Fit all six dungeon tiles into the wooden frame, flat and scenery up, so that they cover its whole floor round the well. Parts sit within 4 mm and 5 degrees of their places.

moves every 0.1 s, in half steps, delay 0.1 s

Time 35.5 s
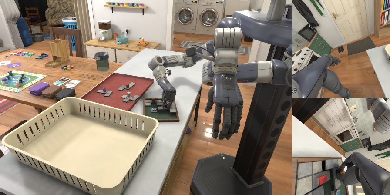C531 R528654491481591462573487433001t516535625i516559625m506545563r490543556l478542551e568624579 L550595376489599503501498600096t515512623i521394624m504394625r487393622l472396602e573594457

hold
R502500500502498502500
R502502498504498504500
R502504498504498506500
R502506498505498508500
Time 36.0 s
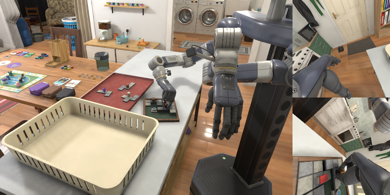C531 R528655491481591463574488433001t516535625i516559625m506545563r490543556l478542551e567624579 L550595376489599503501498600096t515512623i521394624m504394625r487393622l472396602e573594457

R504506500
R504508500502500502500
R502508500
R502506498
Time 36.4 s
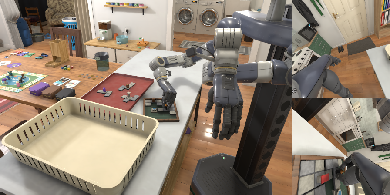C531 R528656491478591465574493434001t516535625i516559625m506545563r490543556l478542551e568624579 L550595376489599503501498600096t515512623i521394624m504394625r487393622l472396602e573594457

hold
hold
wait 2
R502500500t501515495
R502502500
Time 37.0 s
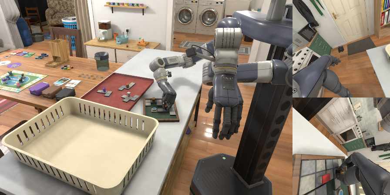C531 R528657491478591465574493434001t516535625i516559625m506545563r490543556l478542551e568624579 L550595376489599503501498600096t515512623i521394624m504394625r487393622l472396602e573594457

Rt501512496i502489496
Rt500504499i500496499
Rt500499500i500501500
Rt500498500i500502500
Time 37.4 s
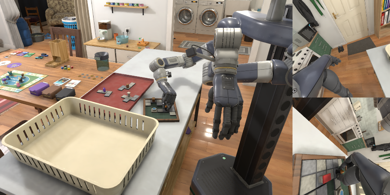C531 R528658491478591465574493434002t515535625i516560626m506545563r490543556l478542551e568624578 L550595376489599503501498600096t515512623i521394624m504394625r487393622l472396602e573594457

Rt501497500i500503500
Rt500496500i499504500
Rt500494500i499505500m500498503r500498504l501498503
Rm500499504l500499503
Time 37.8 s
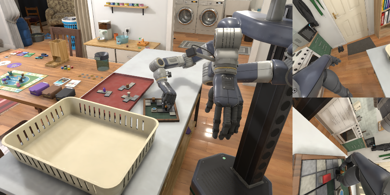C531 R528658491478591465574493434008t516531625i515563626m506545563r490543556l478542551e568624578 L550595376489599503501498600096t515512623i521394624m504394625r487393622l472396602e573594457

Rt500497500i500502500m500499508r500498507l500499504
Rl500499502
R502498498m500500503r500500504l501498504
R502490498m500500502r500500502
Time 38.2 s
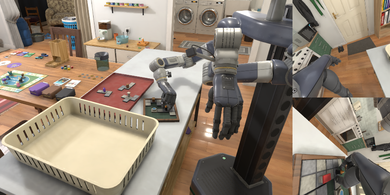C531 R528658491478591465574493434013t515527625i515567626m507543571r490540563l478540555e568624578 L550595376489599503501498600096t515512623i521394624m504394625r487393622l472396602e573594457

R502478500t500498500i500501500m500500502r500500502l501499503
R500462502500502500500r500500502l500500502e489482507
R494454504498508498500m500500502e489480507
R481462510497520492500m500500502e499488508
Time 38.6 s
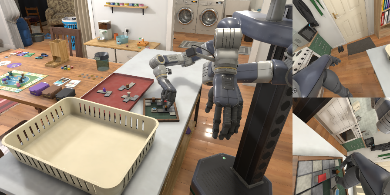C531 R527652492478591465574493433015t515526625i515568626m507543573r490541565l479539559e567622579 L550595376489599503501498600096t515512623i521394624m504394625r487393622l472396602e573594457

R467474519495530486500e507496507
R452486528493544483500e519506508
R439492535490558479500e527512510
R431496540488564477500e527514510
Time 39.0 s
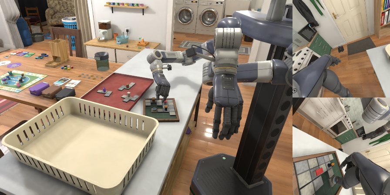C531 R518647497479592467551482416015t515526625i515568626m507543574r490541566l479539559e568621581 L550595376489599503501497600096t515512623i521394624m504394625r487393622l472396602e573594457

R427498542488568477500e525512508
R427498542490568477500e521508506
R427496540490568477500e514504505
R427496540490570479500e510502505
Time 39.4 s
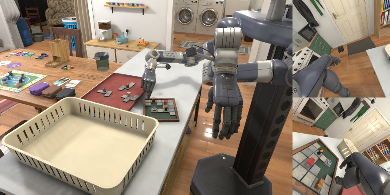C531 R502647506480593470499469405015t515526625i515568626m507543574r490541566l479539559e574624583 L550595376489599503501498600096t515512623i521394624m504394625r487393622l472396602e573593457

R427496540490570479500e506498505
R427496542490570479500e501492506
R427496542490570481500e493486507
R427498542490570481500e484482505
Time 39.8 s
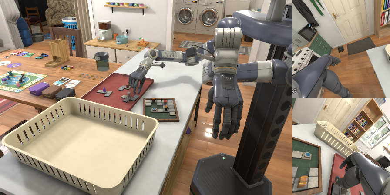C531 R485647516481594473446467422015t515525625i515568626m507543574r490541566l479539559e575623584 L550595376489599503501498600096t515512623i521394624m504394625r487393622l472396602e573593457

R427498540490572481500
R427496540493572483500
R427494540493570483500
R427494540493570483500
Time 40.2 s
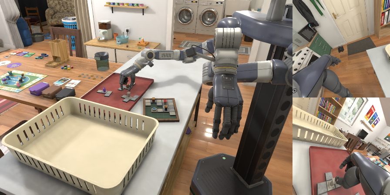C531 R469647525482595476410474464015t515525625i515568626m507543574r490541566l479539559e570619585 L550595376489599503501498600096t515512623i521394624m504394625r487393622l472396602e573594457

R427496540493572483500
R425496540493574485500e434472459
R425496540495572484500e430464452
R427494538495570484500e427458442
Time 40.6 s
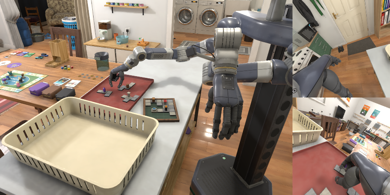C531 R452646535483596478402486517015t515525625i515568626m507543574r490541566l479539559e559614578 L550595376489599503501498600096t515512623i521394624m504394625r487393622l472396602e573594457

R433494536495568484500e426454430
R442494531497558488500e436456427
R456496524497546492500e448460432
R473502514499530494500
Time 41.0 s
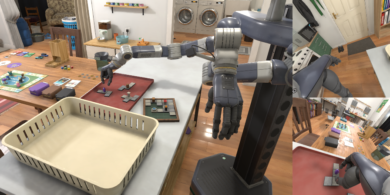C531 R438646543484597481420498560015t515525625i515568626m507543574r490541566l479539559e544605565 L550595376489599503501498600096t515512623i521394624m504394625r487393622l472396602e573594457

R487508507500516498500
R496510502500508500500
R502508500
R504504498
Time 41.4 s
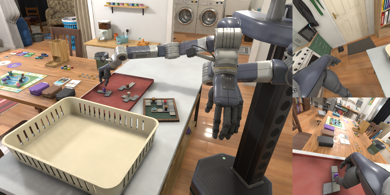C531 R435648545484597482427501569015t515525625i515568626m507543574r490541566l479539559e540601558 L550595376489599503501498600096t515512623i521394624m504394625r487393622l472396602e573594457

hold
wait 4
R504496500
hold
hold
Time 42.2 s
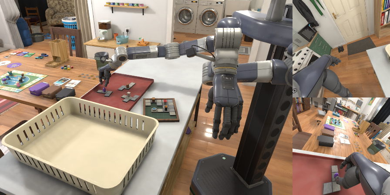C531 R435649545484597482427500569015t515525625i515568626m507543574r490541566l479539559e540602558 L550595376489599503501498600096t515512623i521394624m504394625r487393622l472396602e573593457

hold
R504502498
R504508498
R504516498502500500500
R504524500
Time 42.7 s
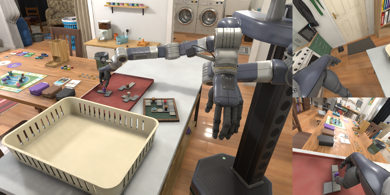C531 R435650544484597482427500569015t515525625i515568626m507543574r490541566l479539559e540602558 L550595376489599503501498600096t515512623i521394624m504394625r487393622l472396602e573593457

R504530500
R504528498t500506500i500494500
R502520498t500507500i500493500
R502510500
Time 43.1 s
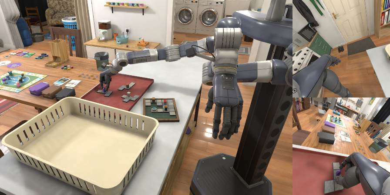C531 R435656544484597483427500568011t515528625i515565626m507543574r490541566l479539559e540605556 L550595376489599503501498600096t515512623i521394624m504394625r487393622l472396602e573593457

R504504500t500506500i501493500
Rt500506500i501493500
Rt500504499i501496499
Rt500506498i501493497m500500499
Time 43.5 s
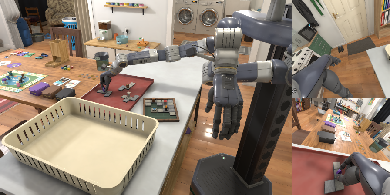C531 R435658544484597483427500569003t515533625i516560627m507543574r490541566l479539559e540605556 L551595376489599503501498600096t515512623i521394624m504394625r487393622l472396602e573593457

R504492500t501511496i502488495m500500497r500500497l500500498
R504482500t501516494i502484494l501500497
R502472500m500500497
R504468500m500500497r500500497l501501497
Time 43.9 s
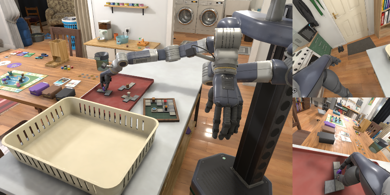C531 R435656545484597483427500569002t515534624i516559626m507543572r490541563l479539557e540605556 L550595376489599503501498600096t515512623i521394624m504394625r487393622l472396602e573593457

R504470498m500500497
R502478498m500500497r500500497l500500498
Rm500500497r500500497l500500498
hold
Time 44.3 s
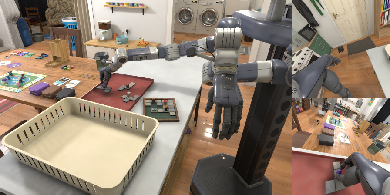C531 R435651544484597483427500569002t515534624i516559626m507544568r490541560l479540555e540603557 L550595376489599503501498600096t515512623i521394624m504394625r487393622l472396602e573593457

R504498500m500500497r500501497l500501498
R504496500
Rm500500497l500501498
R504488498m500501498r499501499
R504478498
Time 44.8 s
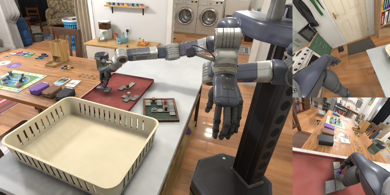C531 R435651545484597483427500569002t515534624i516559626m507544565r490541557l479541552e540603557 L550595376489599503501498600096t515512623i521394624m504394625r487393622l472396602e573593457

R506470496500496500500
R511468491500490500500t502515496m500501499r500501499l500501500
R521476484500476500500e512500529
R532486475500462500500e521512538
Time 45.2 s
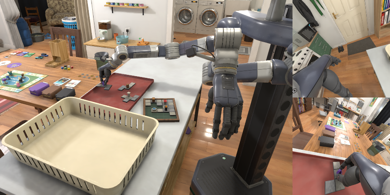C531 R436646543484597482425500566003t515534624i516559626m507545563r490542557l478541551e540602559 L550595376489599503501497600096t515512623i521394624m504394625r487393622l472396602e573593457

R543494464500448500500e530522542
R552496453500436500500e533526539
R556498449500430500500e531526532
R558498447500426500500e526522524
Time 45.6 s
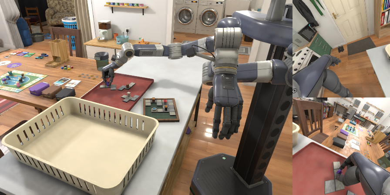C531 R444644536492597478406500534003t515534625i516559626m507546563r490543556l478542551e547606568 L550595376489599503501498600096t515512623i521394624m504394625r487393622l472396602e573593457

R558498445500424500500e519518514
R558498445500426500500e512514505
R558498445498426500500e502508496
R560498445498424500500
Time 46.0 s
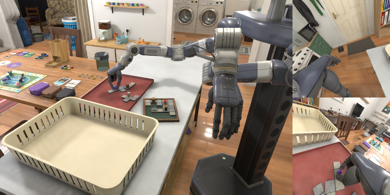C531 R457644525504598478402499479003t515534625i516559626m507546563r490543556l478542551e551610572 L550595376489599503501497600096t515512623i521394624m504394625r487393622l472396602e573594457

R560498445500424500500
R560498445500426498500
R559498443500426498500
R559498443500426500500
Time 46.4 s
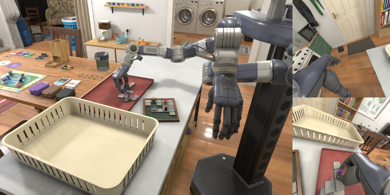C531 R470644513515597484428499430003t515534625i516559626m507546563r490543556l478542551e550611569 L550595376489599503501498600096t515512623i521394624m504394625r487393622l472396602e573594457

R559498443500426500500e469482460
R559498443500426500500e466478455
R560498445500426500500e465480447
R561498443500426498500e467480441
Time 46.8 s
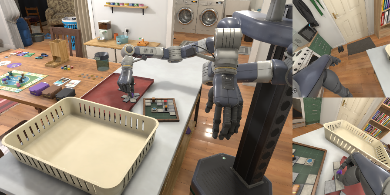C531 R483644501521598494477499403003t515534625i516559626m507546563r490543556l478542551e544608561 L550595376489599503501498600096t515512623i521394624m504394625r487393622l472396602e573594457

R561498443500426498500
R562498445500426500500
R562498445500426500500
R562498445500428500500
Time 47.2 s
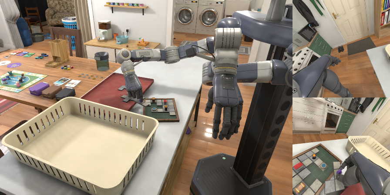C531 R495644490521597506532499405003t515534625i516559626m507546563r490543556l478542551e538605548 L550595376489599503501498600096t515512623i521394624m504394625r487393622l472396602e573594457

R558498447500430500500
R554500453500436500500e488480433
R545508462500448500500
R534520473500462500500
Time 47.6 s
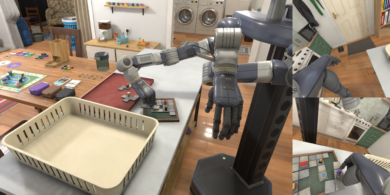C531 R507644479515598516576499435003t515534625i516559626m507546563r490543556l478542551e534602534 L550595376489599503501498600096t515512623i521394624m504394625r487393622l472396602e573594457

R521532484500478500500
R511536493500490500500
R506528498
R504518500
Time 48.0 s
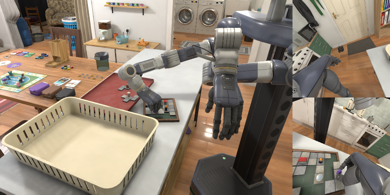C531 R512651475512598519587499451003t515534625i516559626m507546563r490543556l478542551e535603527 L551595376489599503501497600096t515512623i521394624m504394625r487393622l472396602e573594457

R502510500t503515495
hold
hold
hold
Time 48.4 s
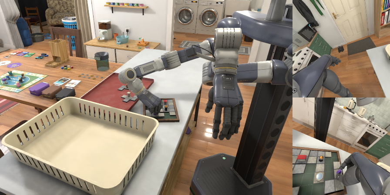C531 R512654474512598519587499451003t516534625i516559626m507546563r490543556l478542551e535604527 L551595376489599503501497600096t515512623i521394624m504394625r487393622l472396602e573594457

hold
hold
R502500502
hold
hold
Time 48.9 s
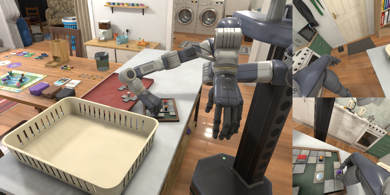C531 R512654474512598519587499451003t516534625i516559626m507546563r490543556l478542551e535604527 L551595376489599503501497600096t515512623i521394624m504394625r487393622l472396602e573594457

hold
R502500500500498500500
R502502500502496500500
R504502500502496502500
R504504500500494502500
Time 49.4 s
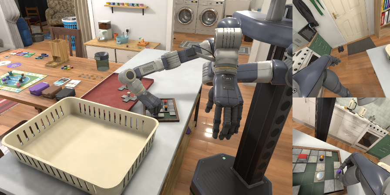C531 R512654475511597520588499452003t516534625i516559626m507546563r490543556l478542551e535604526 L550595376489599503501497600096t515512623i521394624m504394625r487393622l472396602e573594457

R502506500
R502508500
R502508500
hold
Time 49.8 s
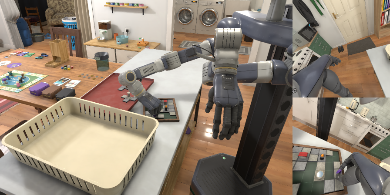C531 R512656474510597520589500454003t516534625i516559626m507546563r490543556l478542551e536605525 L551595376489599503501497600096t515512623i521394624m504394625r487393622l472396602e573594457

R504502500
Rt501515495
hold
hold
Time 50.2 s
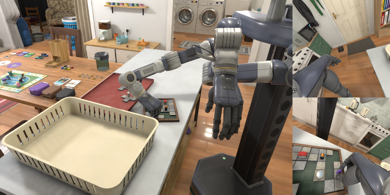C531 R512657474510597520589500454003t516534625i516559626m507546563r490543556l478542551e536605525 L551595376489599503501497600096t515512623i521394624m504394625r487393622l472396602e573594457

hold
R502500500
R502500500502500500500
R502500500t501511496i502489496
R504500500t500504499i500496499
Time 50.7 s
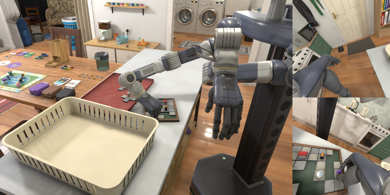C531 R512657474511597520589500454003t516534625i516559626m507546563r490543556l478542551e536605524 L551595376489599503501497600096t515512623i521394624m504394625r487393622l472396602e573594457

Rt500499500i500501500
Rt500498500i500502500
R502498500t500497500i499503500
Rt500496500i499504500
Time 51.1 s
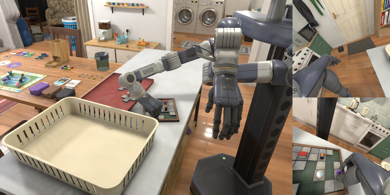C531 R512657474511597521589500454006t516532625i516561626m507546563r490543556l478542551e536605524 L551595376489599503501497600096t515512623i521394624m504394625r487393622l472396602e573594457

Rt500496500i500505500m500498504r500500503l501498502
Ri500503500m500499504r500499504l500499503
Rm499500506r500498507l501498505
Rm499500503l500499503
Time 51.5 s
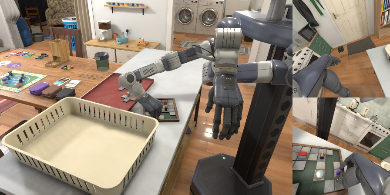C531 R512657474511597521589500454012t516528625i515565626m507544566r490542558l478541553e536605524 L551595376489599503501497600096t515512623i521394624m504394625r487393622l472396602e573594457

Rm500498505r500500503
R502490500t499500500m500498504r500500502l500500502
R502478502t500497500i500503500m500500505r500500502
R502466504500502502500t500496500i500504500m500500502
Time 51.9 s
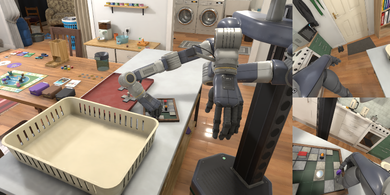C531 R512657474511597521589500454011t516528625i515566626m507543571r490541563l478540556e536605524 L551595376489599503501497600096t515512623i521394624m504394625r487393622l472396602e573594457

R499458510500506504500t500496500m500501502r500500502l500500502
R492462525502516506500r500499501e495486537
R485472539505526510500
R473484558507540515500
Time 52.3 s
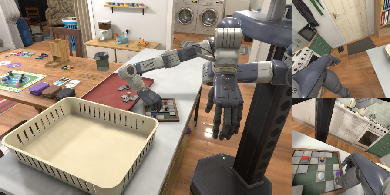C531 R511649477509597521586503449018t515524625i515569626m506543574r490541566l478540559e535602529 L551595376489599503501497600096t515512623i521394624m504394625r487393622l472396602e573594457

R466494575508552521500l501499501
R461498588506560526500e523512604
R458498592506562528500e531510602
R458496594504564528500e538512595
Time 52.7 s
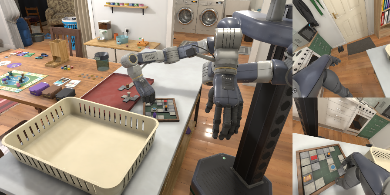C531 R503647492503597524560517422018t515524625i515570626m506543574r490540566l479539560e538604549 L550595376489599503501497600096t515512623i521394624m504394625r487393622l472396602e573593457

R458496594502564528500
R458496594503564530500
R458496592503564530500
R458496592501562532500e553518560
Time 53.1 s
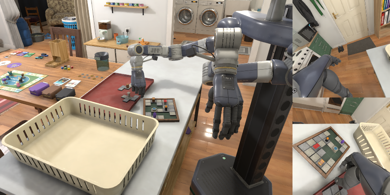C531 R492647513494596527512528405018t515524625i515570626m506543574r490540566l479539560e548608569 L550595376489599503501497600096t515512623i521394624m504394625r487393622l472396602e573594457

R456496592499562532500e555518552
R456498592497562532500e556524541
R458496592495562533500e553528532
R459496590495558533500e548530522
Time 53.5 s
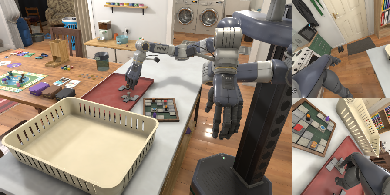C531 R482646534486594531460523411018t515524625i515570626m506543574r490540566l479539560e560613580 L550595376489599503501497600096t515512623i521394624m504394625r487393622l472396602e573593457

R461496582495554531500e541530513
R469498567496546526500e533526505
R476500552496534520500
R487506531497522514500
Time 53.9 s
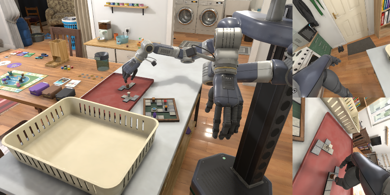C531 R473646552479592534425507435018t515524625i515570626m506543574r490540566l479539560e569619584 L550595376489599503501498600096t515512623i521394624m504394625r487393622l472396602e573594457

R493512517499512508500
R499512506
R502508502
R504504498502500500500
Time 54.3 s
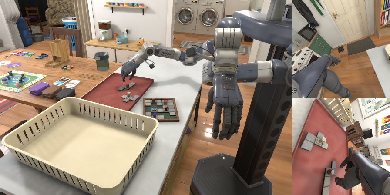C531 R470648557476591534418500443018t515524625i515570626m506543574r490540566l479539560e572622583 L550595376489599503501497600096t515512623i521394624m504394625r487393622l472396602e573594457

hold
R502498498
hold
hold
hold
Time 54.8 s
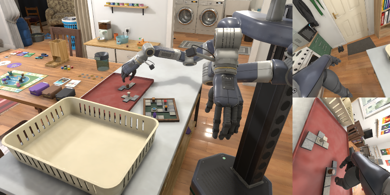C531 R470649557476591535418501443018t515524625i515570626m506543574r490540566l479539560e572622583 L550595376489599503501498600096t515512623i521394624m504394625r487393622l472396602e573594457

hold
R502498498
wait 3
R504502498
R504508498
R502518498500500502500
R502526500
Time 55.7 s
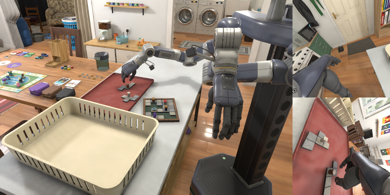C531 R470650557476591535418501443018t515524625i515570626m506543574r490540566l479539560e572623583 L550595376489599503501498600096t515512623i521394624m504394625r487393622l472396602e573594457

R502530500
R502530500t500505500i500494500
R502522498t500506500i500493500
R504512498t500506500i500493500
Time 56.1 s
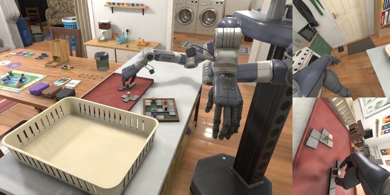C531 R470656557476590535418500443017t515524625i515569626m506543574r490540566l479539560e574626581 L550595376489599503501498600096t515512623i521394624m504394625r487393622l472396602e573594457

Rt500506500i501493500
R502498500t500505500i501493500
Rt500505500i501493500
Rt500504498i500494498
